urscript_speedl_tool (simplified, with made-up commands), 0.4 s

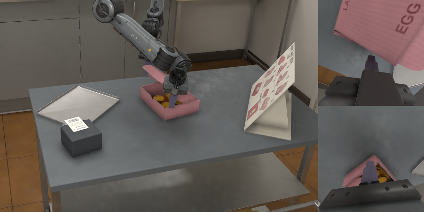R 111 916 1563, -9 98 17, -100 -8 -6, 0. L 9 906 1807, 1 98 -21, -69 -15 -71, 0. Base. Camera 1006, 3 51 86, 100 -6 0

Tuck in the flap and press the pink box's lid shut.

right: speedl(in_tool([0.022, 0.056, -0.028, 0.06, 0.04, 0.41]), a=5)
right: rq_move(244)
left: speedl(in_tool([0.017, -0.056, -0.056, -0.27, -0.17, 0.17]), a=5)
left: rq_move(146)
set_base([0.000, 0.000, 0.000])
